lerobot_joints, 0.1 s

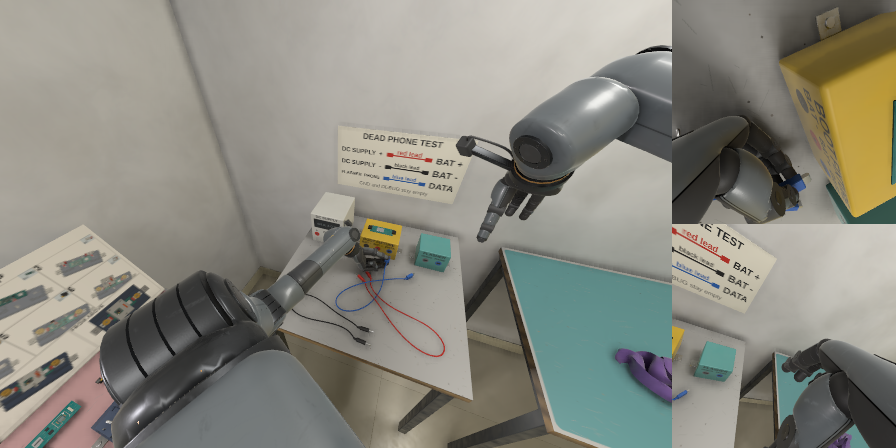R joints 101 35 -67 83 -110 88 -111, 558 88 425, 0 0 -100, 100 0 0, 96, tips 17 -13 122, 29 106 123, 6 107 125, -18 107 121. L joints 11 26 6 77 65 -64 115, 627 333 46, 68 -73 -10, 4 -10 99, 4, tips 17 -36 123, 24 -57 124, 6 -56 124, -14 -43 57. Torso joints 735. Base. Head 46 41. Camera 109 61 699, 53 55 -65, 72 -69 0
{"right_j1.pos": 101.0, "right_j2.pos": 35.4, "right_j3.pos": -67.4, "right_j4.pos": 83.5, "right_j5.pos": -110.2, "right_j6.pos": 87.6, "right_j7.pos": -111.2, "right_grip.pos": 100, "right_thumb_x.pos": 16.8, "right_thumb_y.pos": -12.7, "right_thumb_z.pos": 121.9, "right_index_x.pos": 29.1, "right_index_y.pos": 106.0, "right_index_z.pos": 123.5, "right_middle_x.pos": 5.6, "right_middle_y.pos": 107.0, "right_middle_z.pos": 124.6, "right_ring_x.pos": -18.0, "right_ring_y.pos": 106.8, "right_ring_z.pos": 121.1, "left_j1.pos": 10.6, "left_j2.pos": 25.8, "left_j3.pos": 5.8, "left_j4.pos": 77.2, "left_j5.pos": 65.0, "left_j6.pos": -64.0, "left_j7.pos": 115.1, "left_grip.pos": 4, "left_thumb_x.pos": 17.0, "left_thumb_y.pos": -36.1, "left_thumb_z.pos": 122.7, "left_index_x.pos": 24.4, "left_index_y.pos": -57.0, "left_index_z.pos": 124.2, "left_middle_x.pos": 5.6, "left_middle_y.pos": -55.9, "left_middle_z.pos": 124.2, "left_ring_x.pos": -13.5, "left_ring_y.pos": -42.5, "left_ring_z.pos": 56.5, "t1.pos": 735.5, "forward.pos": 0.0, "left.pos": 0.0, "turn_left.pos": 0.0, "pan.pos": 46.1, "tilt.pos": 40.6}

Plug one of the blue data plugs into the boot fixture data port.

{"right_j1.pos": 101.0, "right_j2.pos": 35.4, "right_j3.pos": -67.4, "right_j4.pos": 83.4, "right_j5.pos": -110.3, "right_j6.pos": 87.6, "right_j7.pos": -111.2, "right_grip.pos": 100, "right_thumb_x.pos": 16.8, "right_thumb_y.pos": -12.7, "right_thumb_z.pos": 121.9, "right_index_x.pos": 29.1, "right_index_y.pos": 105.9, "right_index_z.pos": 123.5, "right_middle_x.pos": 5.6, "right_middle_y.pos": 107.0, "right_middle_z.pos": 124.6, "right_ring_x.pos": -18.0, "right_ring_y.pos": 106.8, "right_ring_z.pos": 121.1, "left_j1.pos": 11.5, "left_j2.pos": 25.8, "left_j3.pos": 5.6, "left_j4.pos": 75.9, "left_j5.pos": 65.0, "left_j6.pos": -63.5, "left_j7.pos": 114.3, "left_grip.pos": 0, "left_thumb_x.pos": 20.8, "left_thumb_y.pos": -61.1, "left_thumb_z.pos": 111.6, "left_index_x.pos": 23.4, "left_index_y.pos": -42.1, "left_index_z.pos": 117.8, "left_middle_x.pos": 5.6, "left_middle_y.pos": -43.0, "left_middle_z.pos": 117.6, "left_ring_x.pos": -13.5, "left_ring_y.pos": -43.0, "left_ring_z.pos": 56.0, "t1.pos": 735.5, "forward.pos": 0.0, "left.pos": 0.0, "turn_left.pos": 0.0, "pan.pos": 46.1, "tilt.pos": 40.6}
